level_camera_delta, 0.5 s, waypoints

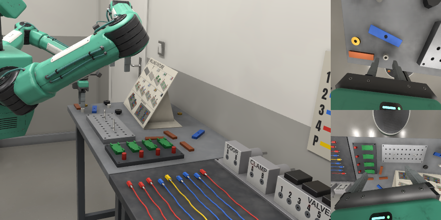R -166 238 1351, 0 100 0, -58 0 81, 110. L -396 500 1704, -1 100 -1, 41 0 -91, 40. Base. Camera 549, 2 29 96, 100 -6 0

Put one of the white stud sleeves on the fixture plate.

R500500500500500500500 L504508503500500499500 B500500500
